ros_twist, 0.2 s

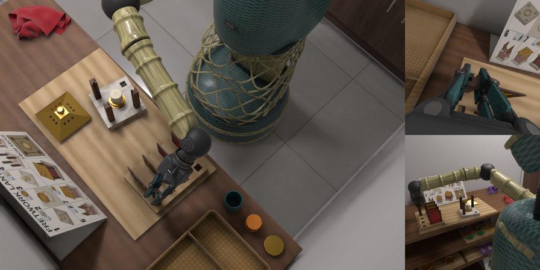R 880 250 138, 67 -8 -74, -12 -99 0, 19. Camera 1115 534 1506, -32 -21 -92, -65 76 6

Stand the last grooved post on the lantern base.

twist: {linear: {x: 0.000, y: -0.004, z: 0.171}, angular: {x: -0.01, y: 0.00, z: -0.04}}
gripper: {position: 0.009}
